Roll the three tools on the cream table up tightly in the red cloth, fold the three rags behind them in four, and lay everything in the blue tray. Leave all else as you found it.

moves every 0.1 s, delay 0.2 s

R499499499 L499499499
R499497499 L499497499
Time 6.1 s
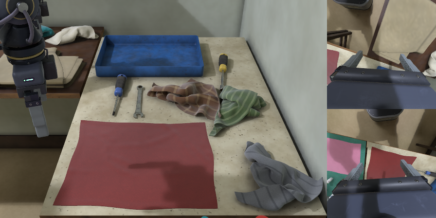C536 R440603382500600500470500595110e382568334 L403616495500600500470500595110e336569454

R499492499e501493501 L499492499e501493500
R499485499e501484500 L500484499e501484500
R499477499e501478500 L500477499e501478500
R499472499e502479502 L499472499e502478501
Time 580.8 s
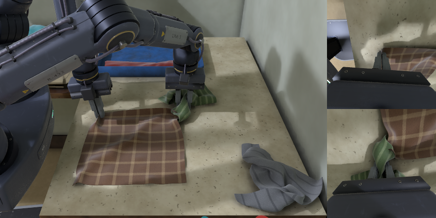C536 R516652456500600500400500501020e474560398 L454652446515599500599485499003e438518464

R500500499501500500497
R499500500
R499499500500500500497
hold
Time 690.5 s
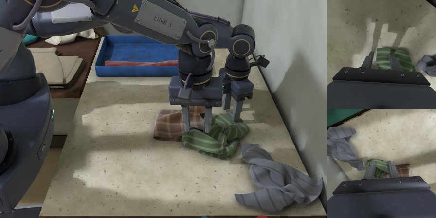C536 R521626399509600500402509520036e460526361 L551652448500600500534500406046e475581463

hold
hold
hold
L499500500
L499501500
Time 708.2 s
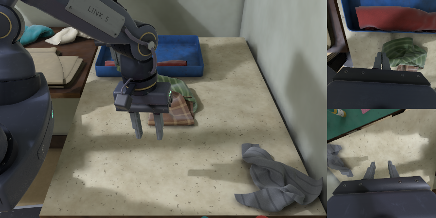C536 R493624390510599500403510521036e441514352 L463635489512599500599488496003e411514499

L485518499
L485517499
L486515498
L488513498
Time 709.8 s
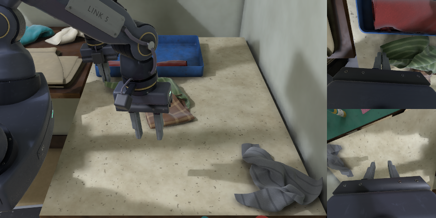C536 R493624390510599500403510521036e441514352 L454647488512599500599488496003e420516498

R504498527501501500500
R504498536502502500500
R504498540
R505497542501501500500
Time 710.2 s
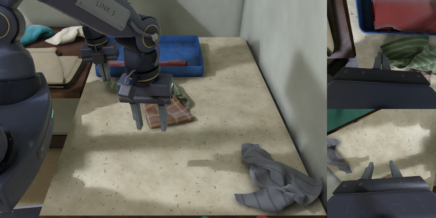C536 R495623401510599501403510522046e445516358 L454647488512599500599488496003e420516498

R505497542502502500500
R505497542
R505497542502501500500
R505497541502501500500
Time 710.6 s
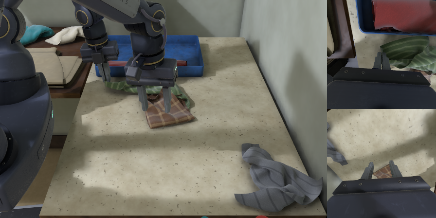C536 R497622418510599502403509525046e450519368 L454647488512599500599488496003e420516498

R505497542502502500500
R505498542
R505499543502502499500
R505501543503502499500
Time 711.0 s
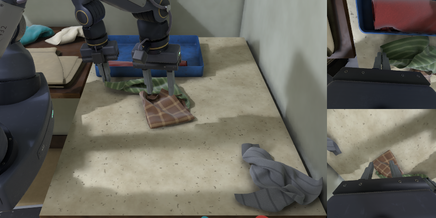C536 R500621436509599504404508527046e454523379 L454647488512599500599488496003e420516498

R505502543503502500500
R506503543503502500500
R506504545504503499500
R505504544504503499500
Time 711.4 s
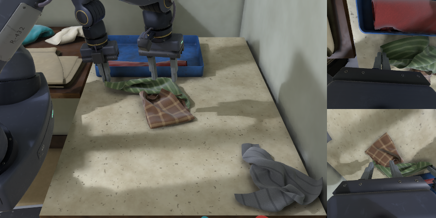C536 R502622454510599507405507530046e457530391 L454647489512599500599488496003e420516498

R505504544504503499500
R505504544503502499500
R505504542503502499500
R504503539503502500500
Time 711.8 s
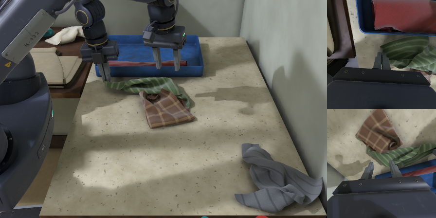C536 R505624472511599511406507534046e459539404 L454647489512599500599488496003e420516498

R504503534503502500500
R503502525503502499500
R501501514
R501499505
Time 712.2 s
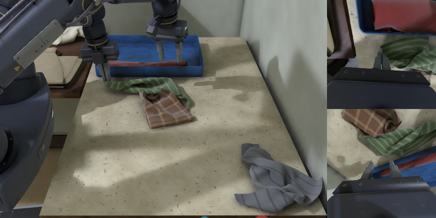C536 R507626487511598514407506537046e459550414 L454647489512599500599488496003e420516498

R500499501
hold
hold
hold
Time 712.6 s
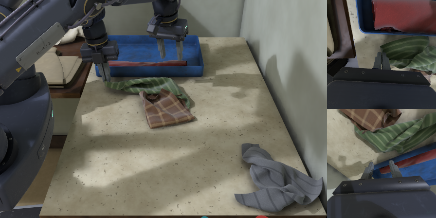C536 R507626489512598515407506537046e459551415 L454647489512599500599488496003e420516498

hold
R499499498
hold
R500498498
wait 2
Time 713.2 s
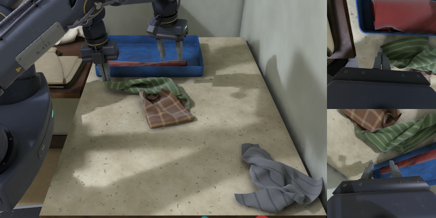C536 R507626488512598515407506537046e459551415 L454647489512599500599488496003e420516498

hold
R499498496500501500500 L499498498500499500500
R500497491 L499497498500498500500
R503494484500503501500 L500494498500497500500
R505491478500505501500 L500492497499496500500
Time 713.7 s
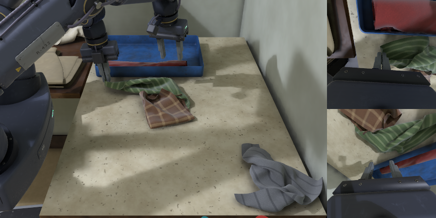C536 R508625486512598514408506538046e459550414 L454647488512599500599488498003e419516498

R506489472499506502500 L501490497499494500500
R506487469499506502500 L501490496499493500500
R507487468499507502500 L501489496500493501500
R508487467499508501500 L501488496500493501500
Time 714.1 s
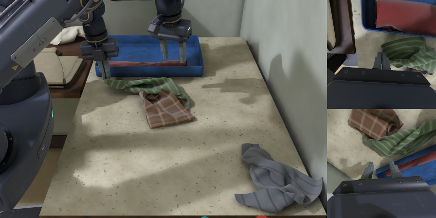C536 R510622477511599513411504545046e460543407 L454643487511599500599489505003e415514498

R506489467499508501500 L501487495499492501500
R506490466499508502500 L502486494499491500500
R505493466499510502500 L504483492499489501500
R506497466499511502500 L507480491499487501500
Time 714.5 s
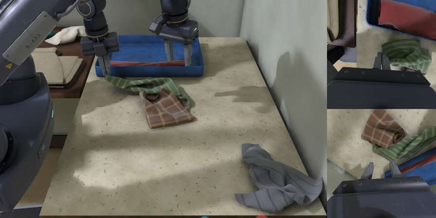C536 R513617463510599510416503555046e460537398 L455638486510599500598490517003e410512497

R505500465500513502500 L509477490499485501500
R504501466500513503500 L510477489499484501500
R504501465500514503500 L511475488498483501500
R504501465499514503500 L510475488498483502500
